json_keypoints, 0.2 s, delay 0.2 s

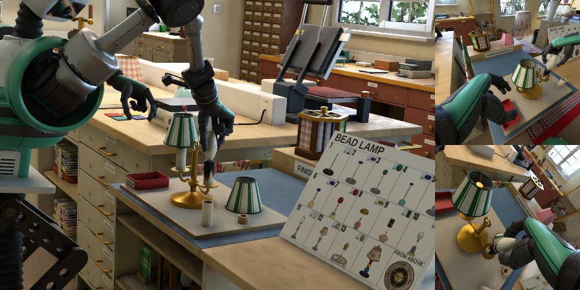R 505 -73 195, 0 -1 -100, 88 47 0, 40, tips 14 19 124, 24 74 125, 6 74 125, -10 40 66, -21 39 60. L 427 200 225, -10 -57 -82, -98 18 0, 45, tips 15 -17 124, 24 -77 125, 6 -77 125, -10 -40 66, -22 -39 60. Base. Camera -373 -1483 572, 52 82 -22, 85 -52 6
{"right": {"points": [504.1, -72.4, 315.3, 478.2, -87.3, 195.3, 531.0, -59.3, 195.3], "thumb": [14.4, 19.3, 124.0], "index": [23.7, 74.3, 125.1], "middle": [6.2, 73.9, 125.0], "ring": [-9.7, 40.5, 65.8], "little": [-21.1, 38.7, 60.0]}, "left": {"points": [439.9, 268.2, 323.4, 395.2, 206.0, 225.4, 459.6, 194.1, 225.5], "thumb": [15.1, -16.8, 124.4], "index": [23.6, -77.1, 125.2], "middle": [6.1, -77.4, 125.0], "ring": [-9.9, -39.9, 66.3], "little": [-21.5, -39.2, 59.7]}, "base": [0.0, 0.0, 0.000]}

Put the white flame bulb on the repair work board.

{"right": {"points": [505.7, -73.1, 316.2, 477.6, -64.6, 196.1, 534.8, -82.1, 196.4], "thumb": [14.5, 19.2, 124.0], "index": [22.9, 74.2, 125.0], "ring": [-9.7, 40.5, 65.3], "little": [-20.9, 38.6, 60.0]}, "left": {"points": [440.3, 267.1, 323.7, 395.4, 205.0, 225.6, 460.1, 193.0, 225.7], "thumb": [15.2, -16.6, 124.4], "index": [23.8, -76.4, 125.3], "middle": [6.8, -77.4, 124.9], "ring": [-9.8, -40.0, 66.7], "little": [-20.4, -39.2, 59.7]}, "base": [0.1, -0.2, 0.000]}
